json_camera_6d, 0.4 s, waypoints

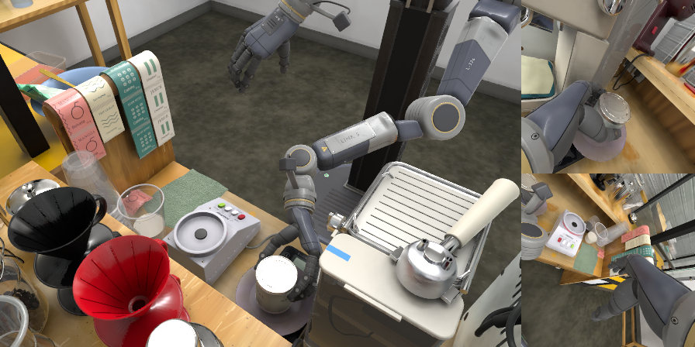R 5 -206 797, -12 52 84, -82 42 -38, 96, tips 15 -9 124, 21 102 125, 4 102 125, -13 102 121, -28 102 103. L 29 190 674, -63 76 -14, -71 -50 50, 66, tips 14 -7 125, 21 -88 125, 4 -89 125, -13 -88 122, -28 -85 109. Camera 706, 0 -70 -71
{"right": {"position": [0.005, -0.206, 0.797], "rotation": [0.557, 0.739, -0.378, -0.822, 0.424, -0.381], "gripper": 0.096, "thumb": [0.015, -0.009, 0.124], "index": [0.021, 0.102, 0.125], "middle": [0.004, 0.102, 0.125], "ring": [-0.013, 0.102, 0.121], "little": [-0.028, 0.102, 0.103]}, "left": {"position": [0.029, 0.190, 0.674], "rotation": [-0.309, -0.417, -0.855, -0.711, -0.495, 0.499], "gripper": 0.066, "thumb": [0.014, -0.007, 0.125], "index": [0.021, -0.088, 0.125], "middle": [0.004, -0.089, 0.125], "ring": [-0.013, -0.088, 0.122], "little": [-0.028, -0.085, 0.109]}}

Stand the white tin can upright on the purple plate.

{"right": {"position": [0.005, -0.206, 0.797], "rotation": [0.557, 0.739, -0.379, -0.821, 0.424, -0.381], "gripper": 0.096, "thumb": [0.015, -0.009, 0.124], "index": [0.021, 0.102, 0.125], "middle": [0.004, 0.103, 0.125], "ring": [-0.013, 0.103, 0.121], "little": [-0.027, 0.102, 0.103]}, "left": {"position": [0.029, 0.190, 0.675], "rotation": [-0.310, -0.416, -0.855, -0.711, -0.495, 0.499], "gripper": 0.054, "thumb": [0.015, -0.006, 0.125], "index": [0.021, -0.089, 0.125], "middle": [0.004, -0.090, 0.125], "ring": [-0.013, -0.089, 0.122], "little": [-0.027, -0.086, 0.109]}}
